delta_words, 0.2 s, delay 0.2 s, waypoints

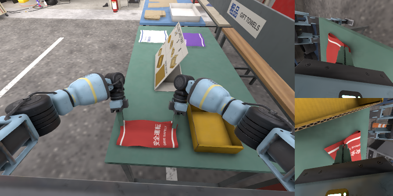R 128 563 326, -17 81 -56, -3 -57 -82, 2. L -125 562 339, 11 82 -57, 3 57 82, 2. Base. Camera 1395, 0 75 67, 100 0 0

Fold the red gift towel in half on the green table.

R right 0 tipaway 0 open 20 L away 1 tipaway 0 open 20 B500500500
